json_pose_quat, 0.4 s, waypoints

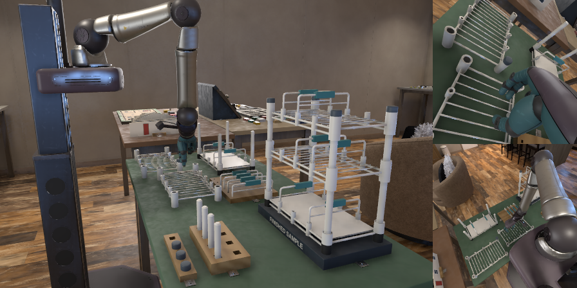R 373 8 97, 0 0 -100, 18 98 0, 36, tips 15 21 124, 24 72 125, 6 72 125, -10 40 66, -21 39 60. Base. Camera 83 -1282 481, 31 92 -23, 95 -32 -1
{"arm": {"position": [0.373, 0.008, 0.097], "rotation": [0.001, 0.092, 0.996, -0.001], "gripper": 0.036, "thumb": [0.015, 0.021, 0.124], "index": [0.024, 0.072, 0.125], "middle": [0.006, 0.072, 0.125], "ring": [-0.010, 0.040, 0.066], "little": [-0.021, 0.039, 0.060]}, "base": [0.000, 0.000, 0.000]}

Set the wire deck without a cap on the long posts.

{"arm": {"position": [0.381, -0.045, 0.072], "rotation": [0.000, 0.091, 0.996, -0.003], "thumb": [0.015, 0.022, 0.124], "index": [0.023, 0.072, 0.125], "middle": [0.006, 0.073, 0.125]}}
